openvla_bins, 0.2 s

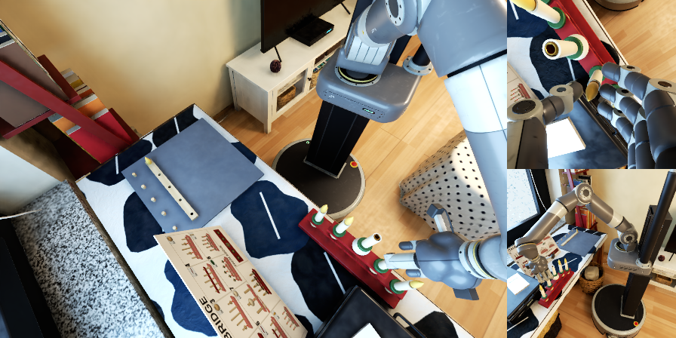R 354 215 556, -11 36 92, 99 -1 12, 22, tips 0 -24 176, 30 21 178, 0 21 179, -30 21 178. Base. Camera 831, -4 -50 -87

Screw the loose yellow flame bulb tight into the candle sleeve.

128 128 128 138 100 56 37 128 128 128 128 128 128 128 128 128 128 128 128 128 128 128
